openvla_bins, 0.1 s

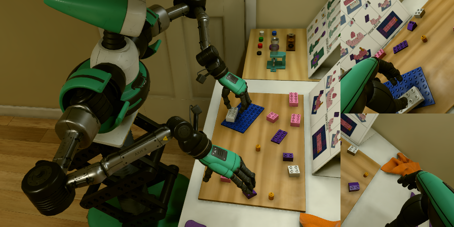R 153 178 1007, 14 76 64, 96 5 -28, 96, tips 15 -12 123, 21 106 124, 4 106 125, -13 107 122, -28 104 102. L 240 -22 1395, 13 76 64, -87 -21 43, 33, tips 15 -22 124, 24 -70 125, 6 -70 125, -10 -41 66, -22 -39 60. Base. Camera 1743, -14 -76 -64

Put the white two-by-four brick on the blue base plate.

128 128 128 128 128 128 255 128 128 128 128 128 128 128 128 128 128 128 128 128 128 128 127 128 129 127 125 125 117 128 128 128 128 128 128 128 128 128 128 128 128 128 128 128 128 128 128
